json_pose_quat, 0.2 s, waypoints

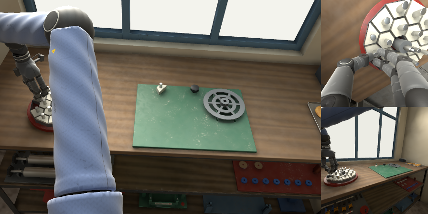R 814 226 71, -8 -11 -99, -55 -83 13, 1, tips 0 -13 177, 15 15 179, -15 5 176. Base. Camera -4 -320 986, 67 1 -74, 9 -99 7
{"arm": {"position": [0.814, 0.226, 0.071], "rotation": [0.064, 0.955, -0.289, -0.023], "gripper": 0.001, "thumb": [0.000, -0.013, 0.177], "index": [0.015, 0.015, 0.179], "middle": [-0.015, 0.005, 0.176]}, "base": [0.000, 0.000, 0.000]}

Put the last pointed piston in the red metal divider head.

{"arm": {"position": [0.814, 0.226, 0.074], "gripper": 0.006, "thumb": [0.000, -0.016, 0.177], "index": [0.015, 0.018, 0.179], "middle": [-0.015, 0.008, 0.176]}}
